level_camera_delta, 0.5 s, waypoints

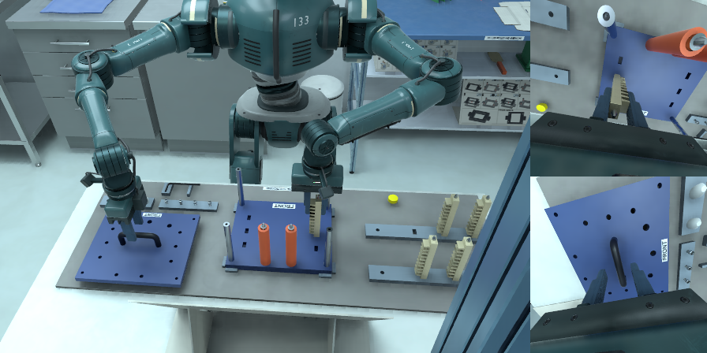R -339 804 723, 0 100 0, 9 0 100, 42. L 88 783 751, 0 100 1, -99 0 11, 26. Base. Camera 901, -3 67 74, 100 4 0

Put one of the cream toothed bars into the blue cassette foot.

R500500500 L500505500500500500518 B500500500
